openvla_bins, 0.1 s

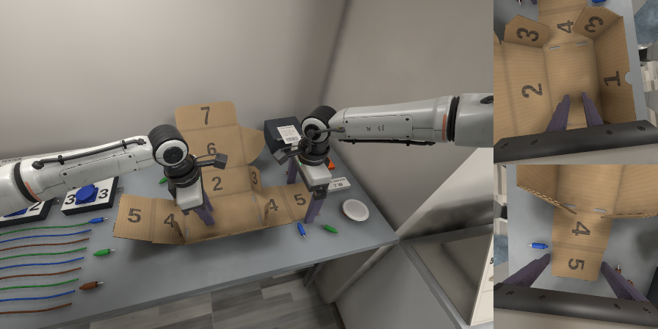R 151 98 647, 0 70 72, -21 -70 68, 127. L -102 134 605, 17 66 73, 22 70 -68, 30. Base. Camera 545, 0 -70 -72

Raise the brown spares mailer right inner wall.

128 128 128 128 128 128 199 128 128 128 128 128 128 60 128 128 128
